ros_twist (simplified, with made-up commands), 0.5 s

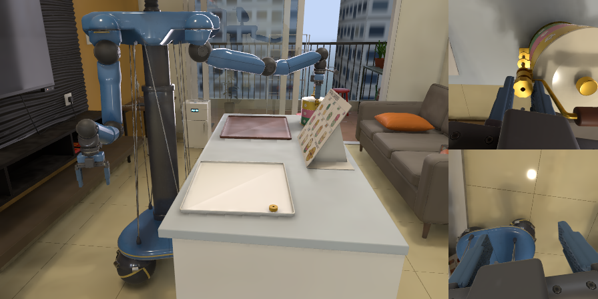R 452 -272 787, 5 0 -100, 0 -100 0, 94. L 5 880 1010, 0 0 -100, -89 46 0, 27. Base. Camera 1753 32 1361, -93 16 -34, 18 98 -1

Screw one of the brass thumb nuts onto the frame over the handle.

right_twist: {linear: {x: 0.000, y: 0.000, z: 0.000}, angular: {x: 0.00, y: 0.00, z: 0.00}}
right_gripper: {position: 0.094}
left_twist: {linear: {x: 0.000, y: 0.000, z: -0.003}, angular: {x: 0.00, y: 0.00, z: -0.80}}
left_gripper: {position: 0.000}
cmd_vel: {linear: {x: 0.000, y: 0.000}, angular: {z: 0.000}}
